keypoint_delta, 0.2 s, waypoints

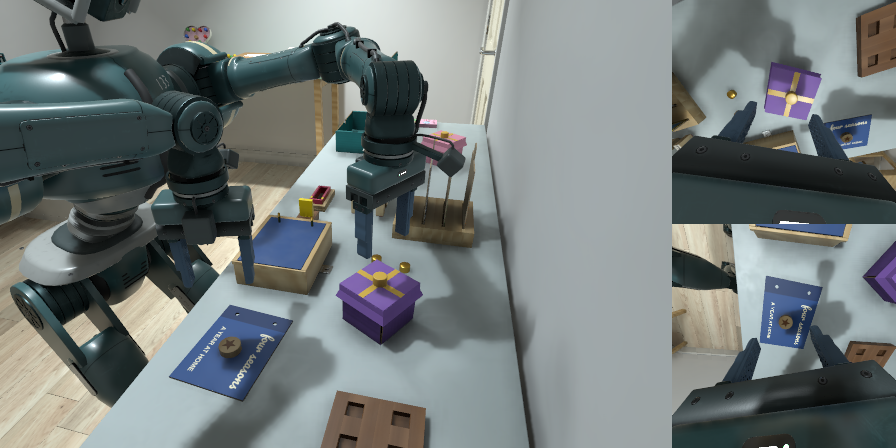R -164 342 449, 1 100 0, 100 -1 6, 70. L 65 323 509, 0 100 -1, -72 0 -70, 74. Base. Camera 470, -1 51 86, 100 2 0

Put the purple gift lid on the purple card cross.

R500500500500500500500500500 L507472519489501489511500514 B500500500
